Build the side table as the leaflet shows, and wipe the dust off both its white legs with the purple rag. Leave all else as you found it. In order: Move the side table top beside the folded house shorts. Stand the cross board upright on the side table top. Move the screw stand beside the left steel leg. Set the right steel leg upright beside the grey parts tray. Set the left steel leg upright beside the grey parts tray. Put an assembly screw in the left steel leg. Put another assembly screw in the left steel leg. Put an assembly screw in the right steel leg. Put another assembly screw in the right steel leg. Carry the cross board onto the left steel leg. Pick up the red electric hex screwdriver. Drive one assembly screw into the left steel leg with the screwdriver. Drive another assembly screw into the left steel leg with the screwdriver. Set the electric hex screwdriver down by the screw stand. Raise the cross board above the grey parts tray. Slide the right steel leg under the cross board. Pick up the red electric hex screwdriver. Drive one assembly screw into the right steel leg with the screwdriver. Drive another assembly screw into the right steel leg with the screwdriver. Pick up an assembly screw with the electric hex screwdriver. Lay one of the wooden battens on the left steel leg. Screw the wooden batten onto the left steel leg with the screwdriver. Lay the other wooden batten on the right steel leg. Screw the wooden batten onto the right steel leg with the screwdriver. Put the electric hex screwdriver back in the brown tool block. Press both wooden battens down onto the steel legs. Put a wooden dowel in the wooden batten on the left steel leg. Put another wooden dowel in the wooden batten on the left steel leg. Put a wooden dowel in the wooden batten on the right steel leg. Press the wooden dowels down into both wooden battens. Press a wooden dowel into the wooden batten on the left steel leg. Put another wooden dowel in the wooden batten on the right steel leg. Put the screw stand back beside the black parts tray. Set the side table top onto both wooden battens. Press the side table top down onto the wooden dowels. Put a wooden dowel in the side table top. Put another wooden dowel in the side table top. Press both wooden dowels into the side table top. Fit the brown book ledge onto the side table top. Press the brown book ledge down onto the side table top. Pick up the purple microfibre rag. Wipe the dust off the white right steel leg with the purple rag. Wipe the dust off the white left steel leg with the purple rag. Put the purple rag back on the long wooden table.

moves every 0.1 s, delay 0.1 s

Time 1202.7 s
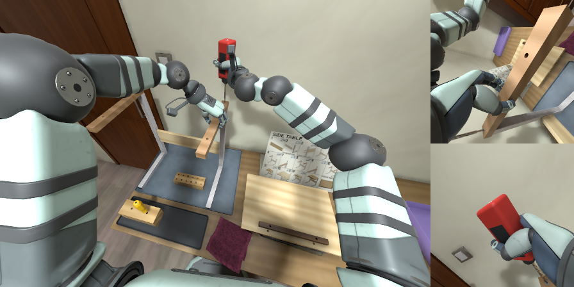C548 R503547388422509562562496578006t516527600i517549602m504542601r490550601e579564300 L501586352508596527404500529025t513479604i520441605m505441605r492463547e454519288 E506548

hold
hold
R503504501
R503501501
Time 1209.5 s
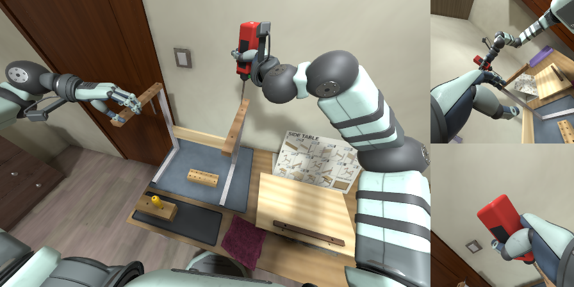C549 R517536363425511566566498575006t516528600i517549602m504543601r490550601e594558282 L442565331551586503414551492052t513493604i520429606m505428605r492466555e400531255 E506548

L514492471 B473554507
R503495480 L511498478 B468553513
R498501492499498500500 L505503489 B465553515
R498503498 L505504496500501502500 B466556513
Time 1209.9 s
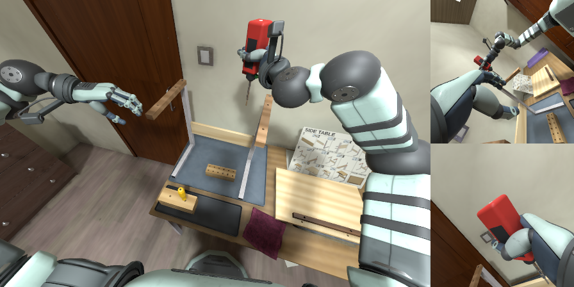C548 R519534361425509565565496576006t516528600i517549602m504543601r490550601e597559286 L444563329551586505414551493052t513493604i520429606m505428605r492466555e402528258 E506548

B467559511
L513504499499502501500 B468561509
Rt506535480i500479491 B468560509
B469558509
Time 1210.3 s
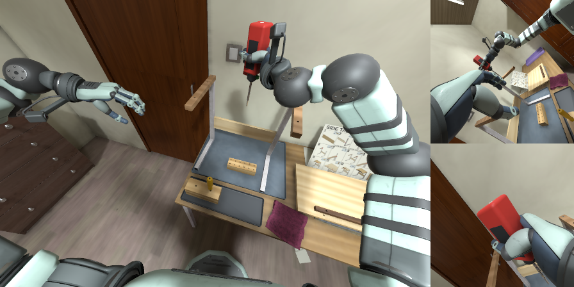C549 R521535362425509565565497576006t516528600i517550602m504543601r490550601e599560285 L446564330550587504414550493052t513493604i520429606m505428605r492466555e403528258 E506548

L507501491 B470555509
L508501491 B471552509
R502499497 B473547508
B477541506
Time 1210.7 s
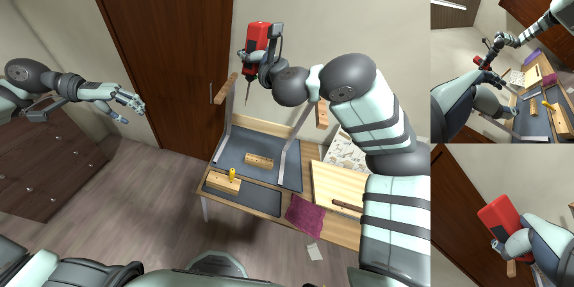C548 R519533364425508565565496576006t517528600i516550602m504543601r490550601e597560293 L445562332549587504413550494052t513493604i520429606m505428605r492466555e402529267 E506548

R490508518 L492510516 B481536505
R491508518498501499500 L490509517 B485531505
R498501507 L495502507500499499500 B489525504
L502495496 B492518502
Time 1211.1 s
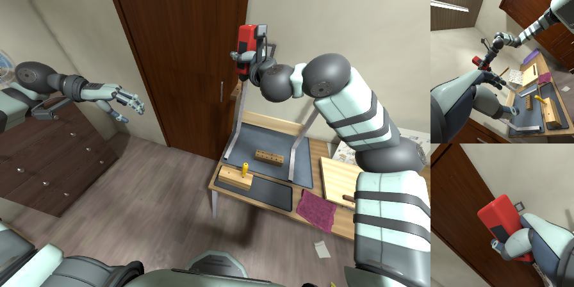C548 R515536368425511565566497575006t517528600i516550602m504543601r490550601e591560293 L442565336551586503414551493052t513493604i520429606m505428605r492466555e398535268 E506548

B495510501
R509496493 L508496494
hold
hold
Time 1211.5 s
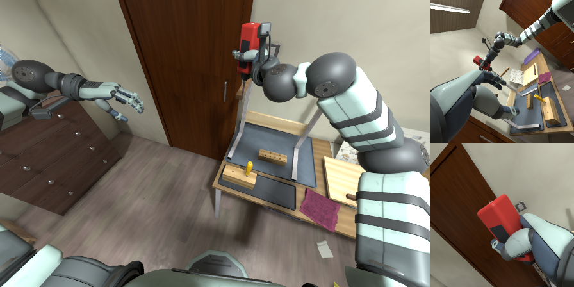C547 R516534368425509566566497575006t517528600i516550602m504543601r490550601e589560295 L441563337550586505414550494052t513493604i520429606m505428605r492466555e395535272 E506548

hold
L496500497500499500500
hold
Rt504535480r500498500
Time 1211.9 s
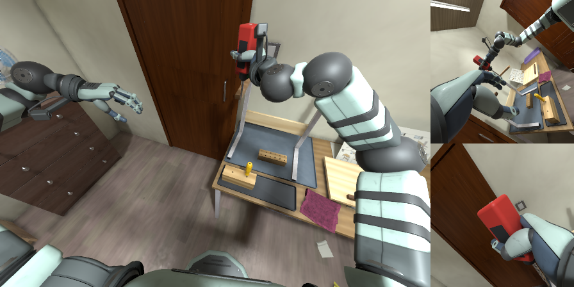C548 R515535368425510566566497575006t517528600i516550602m504543601r490550601e589559293 L441564336550586504414550493052t513493604i520429606m505428605r492466555e395535269 E506548

hold
R504500500
hold
R500500498t504535480r501496499
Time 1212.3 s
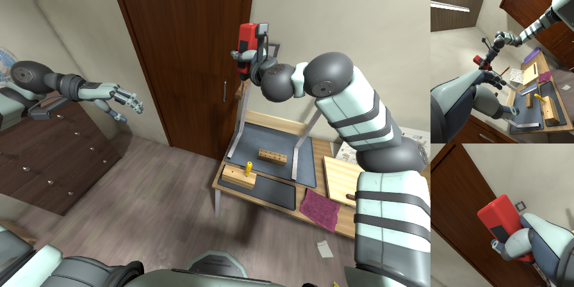C548 R515535368425509566566497575006t516528600i516550602m504543601r489550601e589560294 L441564336550587504414550493052t513493604i520429606m505428605r492466555e395534270 E506548

R499504496500501500500
R501515496500503500500 L501498496
R504533498500506499500
R506547500500508499500
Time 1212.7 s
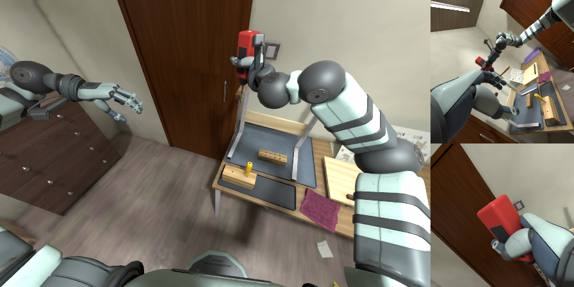C548 R516540368427509568568497573006t516528600i516550602m504543601r490550601e589561295 L441564336550586504414550493052t513493604i520429606m505428605r492466555e395534270 E506548

R505556501500509500500e503529502
R505559500500510500500e502528502
R504560499500510500500e502516500
R504559498500510500500e499504500
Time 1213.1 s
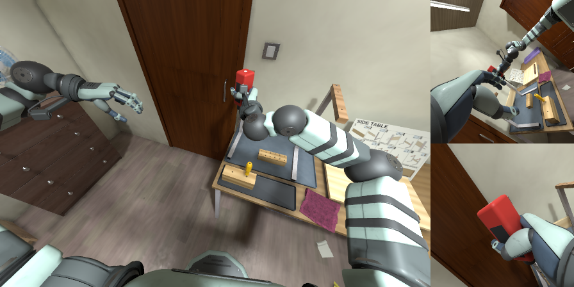C548 R518569369439509579579497561006t516528600i516550602m504543601r490550601e591573295 L441564336550587504414550493052t513493604i520429606m505428605r492466555e395534269 E506548

R504558498500510500500e493497503
R504559499500510499500e485496507
R505560501500510499500e479502510
R505560501500510500500
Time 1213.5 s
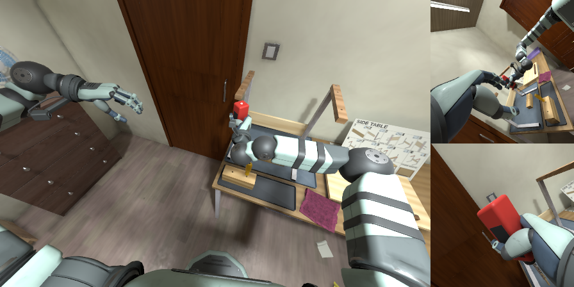C548 R520595370452509587587496549006t516528600i516550602m504543601r490550601e586573298 L441564336550586505414550493052t513493604i520429606m505428605r492466555e395534270 E506548

R504560500500510500500
R504560500500510499500
R505560500499510499500
R504557499499509500500
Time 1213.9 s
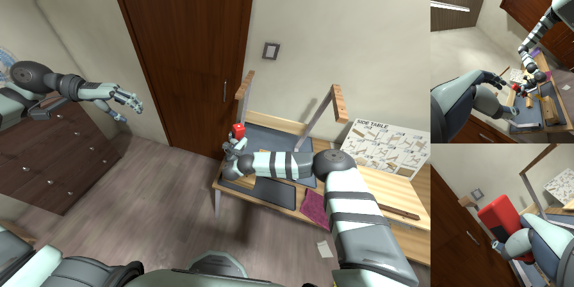C548 R522622371466509593594496535006t516528600i516550602m504543601r490550601e574583302 L441564336550586504414550493052t513493604i520429606m505428605r492466555e395534269 E506548

R504552499500508500500
R503544499500507500500
R502532499
R502520498499501500500
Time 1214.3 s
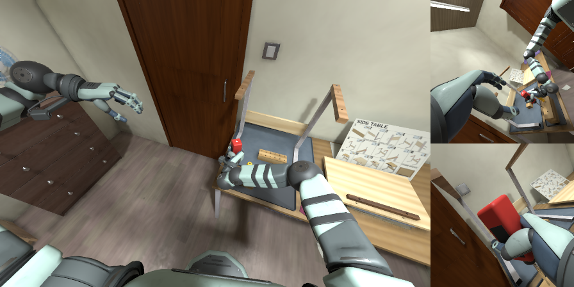C548 R523641371474508596596496526006t516528600i516550602m504543601r490550601e566593302 L441564336550586504414550493052t513493604i520429606m505428605r492466555e395534269 E506548

R502510498
R501504498
hold
hold
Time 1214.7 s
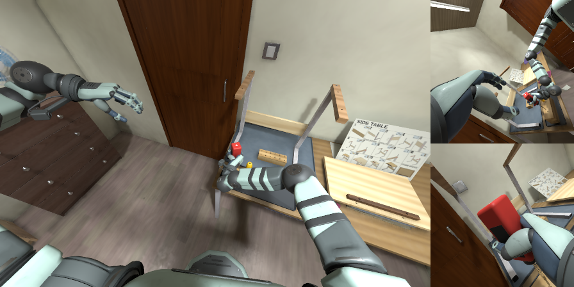C548 R523645371475509596597496526006t516528600i516550602m504543601r490550601e563597301 L441564336550586504414550493052t513493604i520429606m505428605r492466555e395534269 E506548

R501499499
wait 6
R502498500
hold
hold
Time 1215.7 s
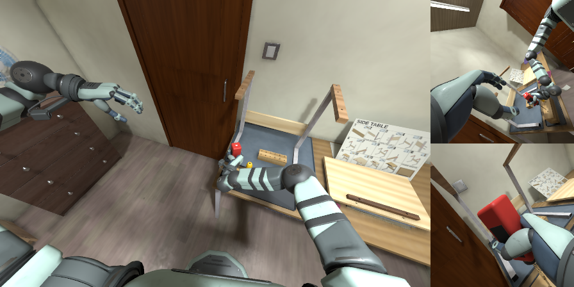C548 R524645371475509596597496526006t516528600i516550602m504543601r490550601e563596301 L441564336550586504414550493052t513493604i520429606m505428605r492466555e395534269 E506548

hold
R501500498
R501501498
R500504498501500500500
R500506498
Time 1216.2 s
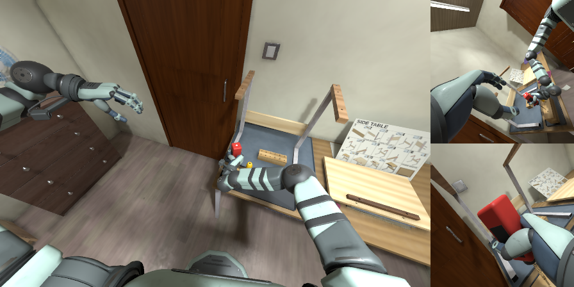C548 R524646371475509596597496526006t516528600i516550602m504543601r490550601e562597301 L441564336550586504414550493052t513493604i520429606m505428605r492466555e395534269 E506548

R501507499501501499500
R502508499501501499500
R501508499
R502507500
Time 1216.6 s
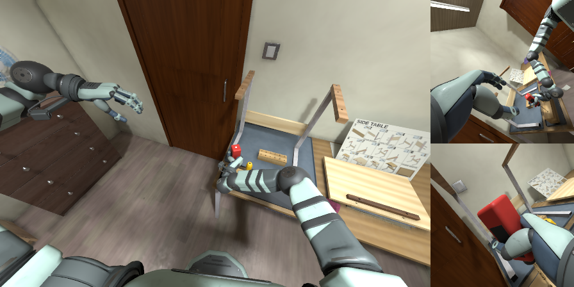C548 R524649371475507597597495525006t516528600i516550602m504543601r490550601e560599301 L441564336550586504414550493052t513493604i520429606m505428605r492466555e395534269 E506548

R502506499
R501506498
R501506498
R501507499
